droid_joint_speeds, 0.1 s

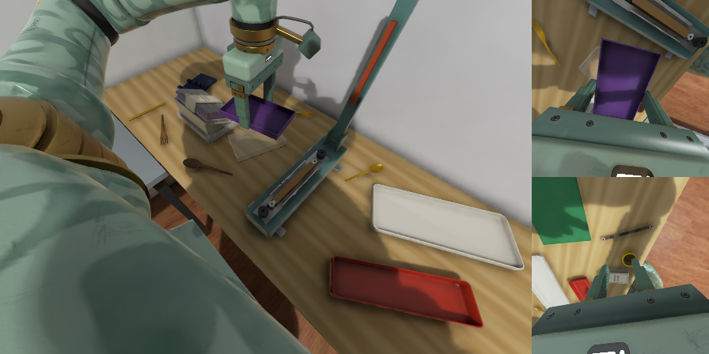R joints 136 96 -89 130 -130 140 -143, 402 -416 175, -1 0 -100, -81 -58 0, 40. L joints 118 70 -76 129 -124 129 -60, 465 295 159, -1 0 -100, -96 -26 1, 80. Torso joints 72. Base. Camera 254 50 421, 36 37 -86, 72 -69 0

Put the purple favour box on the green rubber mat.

[0.00, -0.01, 0.01, 0.01, 0.00, 0.01, 0.01, 0.64, -0.01, 0.02, 0.00, 0.00, 0.00, -0.01, -0.01, 0.30, 0.000, 0.000, -0.089, -0.02]
